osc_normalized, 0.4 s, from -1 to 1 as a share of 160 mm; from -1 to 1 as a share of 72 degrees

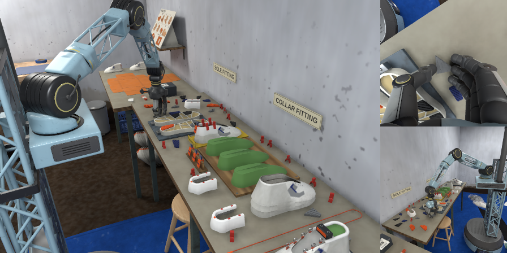R 611 566 23, 0 0 -100, 58 82 0, 33, tips 0 -28 175, 30 25 177, 0 28 178, -30 23 177. Base. Camera 66 -983 717, 39 81 -44, 89 -45 -3

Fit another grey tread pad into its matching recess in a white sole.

[0.059, -0.230, 0.304, 0.000, 0.004, 0.256, 0.76, 0.000, 0.000, 0.000, 0.000, 0.000, 0.000, 0.000, 0.000, 0.000, 0.000, 0.000, 0.000, 0.000, 0.000, 0.000]
